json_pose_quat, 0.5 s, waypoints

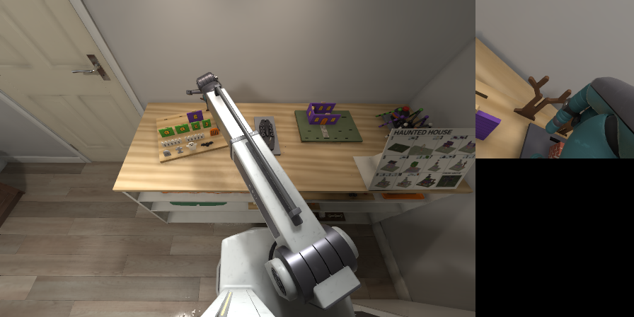R 791 319 146, -1 0 -100, 100 7 -1, 7, tips 22 26 122, 21 69 123, 6 29 74, -8 26 70, -17 29 63. Base. Head 0 57. Camera 24 172 799, 54 0 -84, 0 -100 0
{"arm": {"position": [0.791, 0.319, 0.146], "rotation": [0.002, -0.684, -0.730, 0.002], "gripper": 0.007, "thumb": [0.022, 0.026, 0.122], "index": [0.021, 0.069, 0.123], "middle": [0.006, 0.029, 0.074], "ring": [-0.008, 0.026, 0.070], "little": [-0.017, 0.029, 0.063]}, "base": [0.000, 0.000, 0.000], "head": [0.000, 1.000]}

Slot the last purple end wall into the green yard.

{"arm": {"position": [0.789, 0.409, 0.133], "rotation": [0.001, -0.596, -0.803, -0.003], "thumb": [0.021, 0.027, 0.122], "ring": [-0.008, 0.026, 0.068], "little": [-0.017, 0.030, 0.064]}}
